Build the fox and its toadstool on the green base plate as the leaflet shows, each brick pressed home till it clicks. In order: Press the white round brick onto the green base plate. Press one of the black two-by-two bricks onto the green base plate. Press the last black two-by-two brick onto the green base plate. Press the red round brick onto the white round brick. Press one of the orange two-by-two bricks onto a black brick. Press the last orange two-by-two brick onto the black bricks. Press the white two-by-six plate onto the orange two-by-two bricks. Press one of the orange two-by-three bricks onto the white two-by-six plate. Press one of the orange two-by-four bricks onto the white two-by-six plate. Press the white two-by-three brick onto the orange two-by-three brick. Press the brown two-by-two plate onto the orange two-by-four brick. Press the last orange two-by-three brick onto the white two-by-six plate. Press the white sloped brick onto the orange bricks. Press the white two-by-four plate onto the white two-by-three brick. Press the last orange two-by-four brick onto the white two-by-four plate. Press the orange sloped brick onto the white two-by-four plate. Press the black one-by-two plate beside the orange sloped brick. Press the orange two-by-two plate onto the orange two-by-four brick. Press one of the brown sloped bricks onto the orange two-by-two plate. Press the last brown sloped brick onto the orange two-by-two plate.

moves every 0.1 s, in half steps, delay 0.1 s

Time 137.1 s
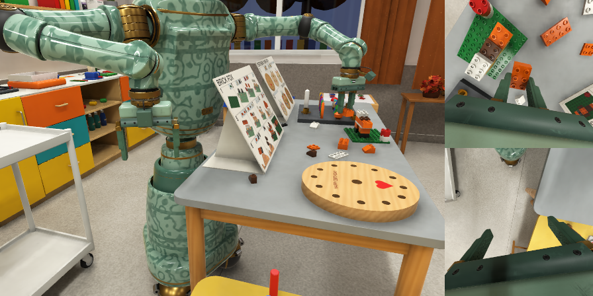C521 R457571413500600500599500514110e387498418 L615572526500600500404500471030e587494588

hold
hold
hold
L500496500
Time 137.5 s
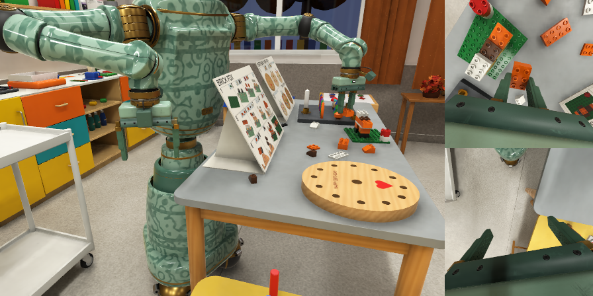C521 R457571413500600500599500514110e387498418 L615572526500600500404500471030e587494588

L500484500
L505472497500504500500
L526468482500520500500
L547472466500538500500
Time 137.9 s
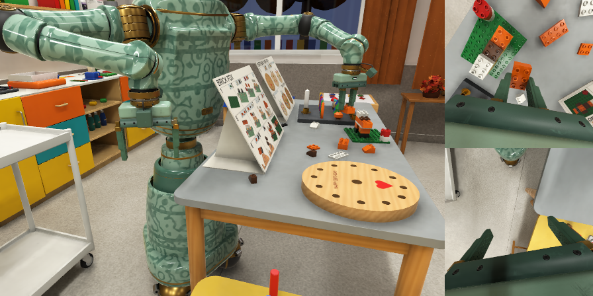C521 R457571413500600500599500514110e387498418 L616568525500600500404500474030e587493588

L556486457500546500500
L559498456500546500500
L549514464500538500500
L535524476498528498500
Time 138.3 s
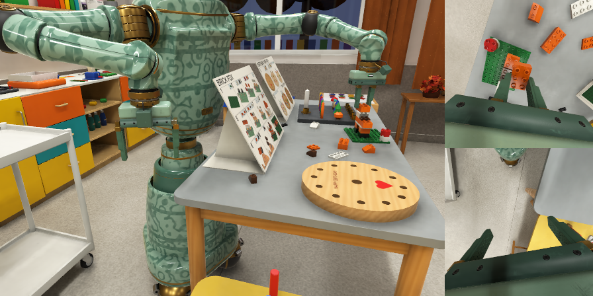C521 R457571413500600500599500514110e387498418 L628566516499600501400499506030e588492575

L519524487498516498500
L507514497
L500506500
hold
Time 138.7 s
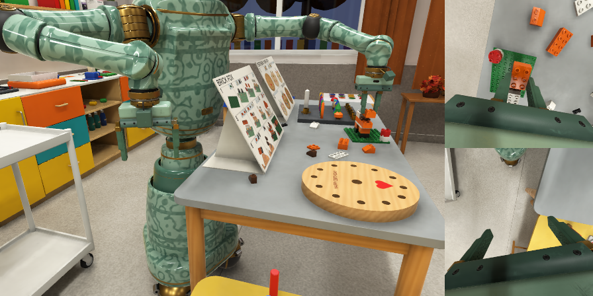C521 R457571413500600500599500514110e387498418 L631570514500600500401500516030e588495568

hold
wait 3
L499498504
hold
hold
